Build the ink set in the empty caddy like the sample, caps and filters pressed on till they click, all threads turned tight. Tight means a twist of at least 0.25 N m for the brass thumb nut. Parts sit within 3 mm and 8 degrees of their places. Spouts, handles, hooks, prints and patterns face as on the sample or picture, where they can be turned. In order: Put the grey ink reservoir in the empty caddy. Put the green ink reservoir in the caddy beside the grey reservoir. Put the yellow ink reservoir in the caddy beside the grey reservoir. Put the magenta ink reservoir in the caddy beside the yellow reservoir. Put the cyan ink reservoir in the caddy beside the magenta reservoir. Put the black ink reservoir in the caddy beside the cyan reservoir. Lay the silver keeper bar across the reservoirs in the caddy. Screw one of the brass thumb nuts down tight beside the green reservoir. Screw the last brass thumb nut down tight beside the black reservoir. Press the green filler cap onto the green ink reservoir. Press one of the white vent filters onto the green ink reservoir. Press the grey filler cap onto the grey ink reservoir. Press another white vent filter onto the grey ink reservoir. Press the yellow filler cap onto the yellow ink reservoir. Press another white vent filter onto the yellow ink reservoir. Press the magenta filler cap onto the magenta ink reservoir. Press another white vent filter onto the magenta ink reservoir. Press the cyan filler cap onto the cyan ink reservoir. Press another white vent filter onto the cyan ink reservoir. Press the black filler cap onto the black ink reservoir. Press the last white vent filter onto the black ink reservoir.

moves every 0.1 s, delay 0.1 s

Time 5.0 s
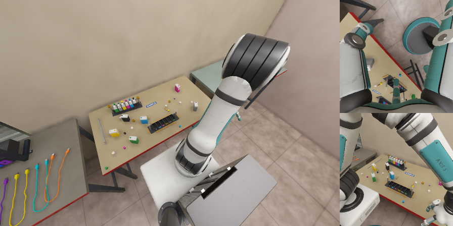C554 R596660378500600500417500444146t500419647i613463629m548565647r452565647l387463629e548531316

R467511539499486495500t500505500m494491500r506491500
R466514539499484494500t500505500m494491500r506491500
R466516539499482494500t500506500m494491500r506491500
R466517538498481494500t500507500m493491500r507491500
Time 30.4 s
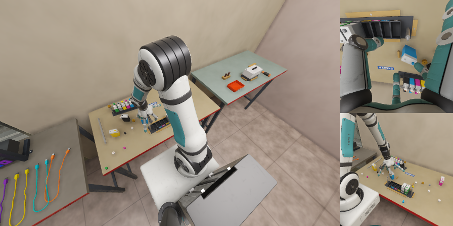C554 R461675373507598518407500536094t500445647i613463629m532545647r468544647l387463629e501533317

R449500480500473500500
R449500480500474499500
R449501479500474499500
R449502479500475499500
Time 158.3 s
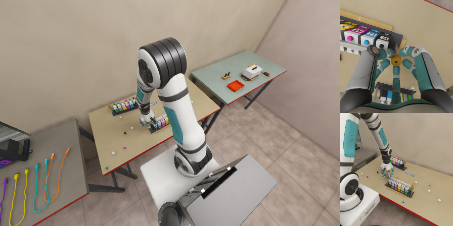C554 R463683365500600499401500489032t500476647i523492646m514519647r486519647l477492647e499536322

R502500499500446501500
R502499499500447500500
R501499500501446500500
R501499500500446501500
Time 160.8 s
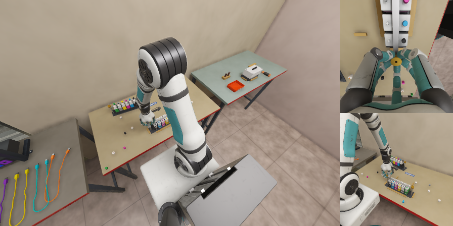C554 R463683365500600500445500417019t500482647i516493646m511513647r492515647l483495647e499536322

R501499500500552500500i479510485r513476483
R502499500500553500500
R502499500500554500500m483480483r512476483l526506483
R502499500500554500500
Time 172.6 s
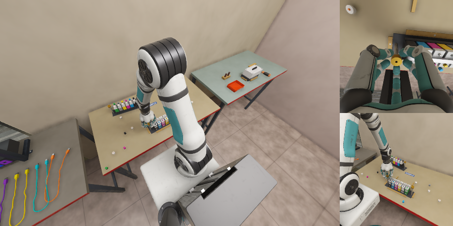C554 R463684364500600500598500481032t500476646i523493646m515519646r486519646l477493646e499536322

R502499500500448500500
R502499500500448500500
R501500499500448500500
R501500499500448500500
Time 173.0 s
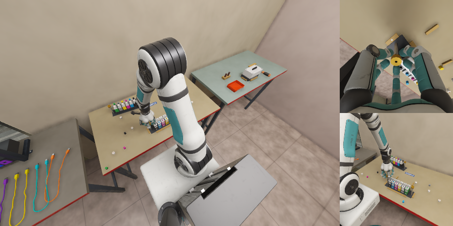C554 R463684365500600500583500555032t500476646i523493647m515520646r486520646l477492647e499536322

R501499500500449500500
R502499500500449500500
R502499500500448500500
R501499500499448500500
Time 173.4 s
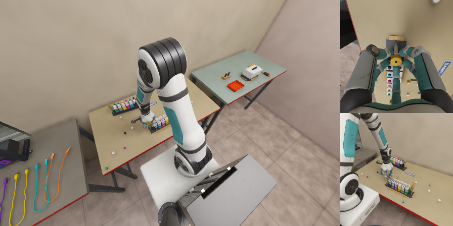C554 R463684365500600501512499599032t500476646i523493647m515520646r486520646l477492647e499536322

R501499500500448500500
R501499499500448500500
R501499499500449500500
R501499500500449500500
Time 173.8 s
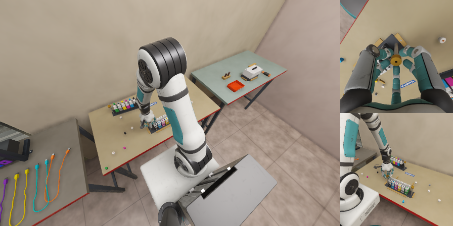C554 R463684364500600500447500585032t500476646i523493647m515520646r486520646l477492647e499536322

R502499500500448500500
R502499500500448500500
R501499499500448500500
R501499499500448500500
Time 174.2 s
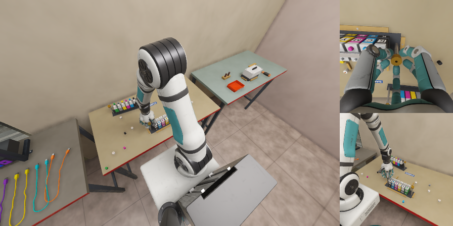C554 R463684365500600500403500524032t500476646i523493647m515520646r486520646l477492647e499536322

R501499500500449500500
R502499500500449500500
R502500500500448500500
R502500499500448500500
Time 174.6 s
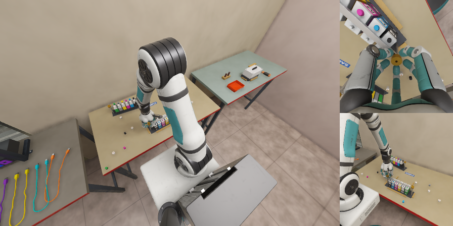C554 R463684365500600500419500441032t500476646i523493647m515520646r486520646l477492647e499536322

R501499499501448500500
R501499499501448500500
R501499500500449500500
R501499500500449500500
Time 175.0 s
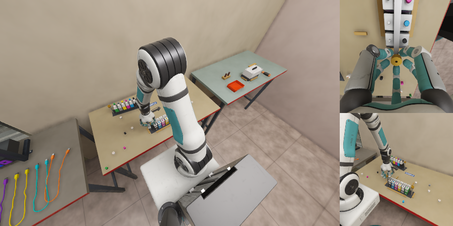C554 R463684364500600501474501403032t500476646i523493647m515520646r486520646l477492647e499536322

R501499500500451500500
R502499499500455500500
R502499500500467500500
R502499500500484500500
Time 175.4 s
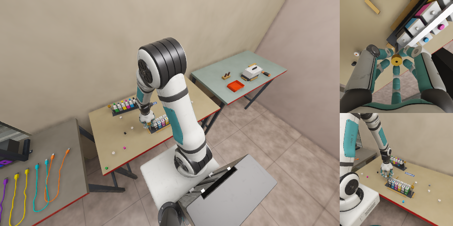C554 R463684364500600500541500409032t500476646i523493647m515520646r486520646l477492647e499536322

hold
hold
Rt500501500i498500500m499499500l502501500
Rt500504500i495502500m497496500r502497500l505502500
R501499500499501501500l505502500
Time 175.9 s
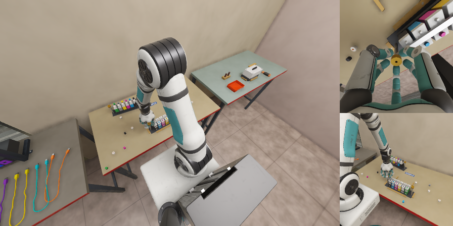C554 R463684364500600500548500413032t500476646i522493647m514519646r486519646l477493647e499536322

R501499500499504501500t500504500i495502499m497496500r502497500l506502499
R501499500500516500500t500504500i494502499m497496500r503496500l506502499
R501499499501530500500t500504501i499500500m497496500l505502500
R501499499500541500500t500504500m500500499r500499500l501500499
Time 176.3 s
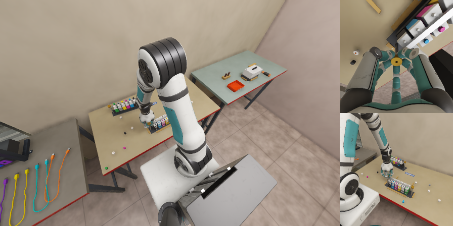C554 R463684365500600500533500406023t500481646i518494647m512515647r488516647l482495647e499536322

R501500499500548500500t500503498i493503496m495495496r503496497l506501496
R502500499500551500500t500509494i483507490m489488491r508488492l515504491
R502500499500552500500t500515491i476509485m484481486r513482487l523506486
R501499499500552500500t500516490i475509484m484481485r514482486l524506485
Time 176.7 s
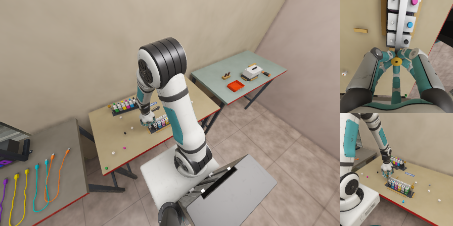C554 R463684364500600500455500411019t500483646i517493646m511514646r489514646l483496646e499536322

R501499499500552500500i477510485
R501499500500552500500m486481486l524506485
R501498500500552500500t500515491
R501498500500551500500l524505485
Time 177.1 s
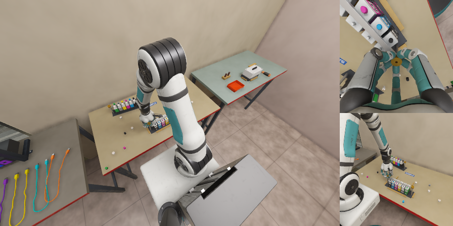C554 R463684364500600500409500459019t500483646i516493646m511514646r489514646l483496646e499536322

R501499500500551501500
R501499500500552501500
R500498500500552500500
R500499500500552500500
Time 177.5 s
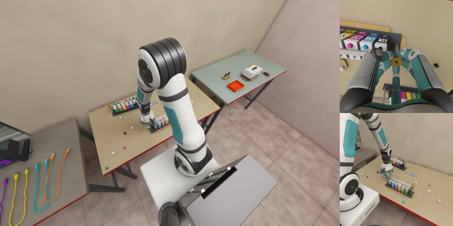C554 R463684364500600500406500534019t500483646i516493646m511514646r489514646l484496646e499536322

R501499500500552500500
R501498500500553500500
R501499500500553500500i477512484m485482485r514484487l524504485
R501499500500554500500
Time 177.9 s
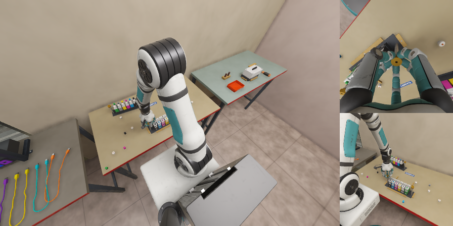C554 R463684364500600500457501590018t500483646i516493646m511514646r489514645l484496646e499536322

R501499500500554500500
R501499500501554500500
R501498500501554500500
R501498500500554500500
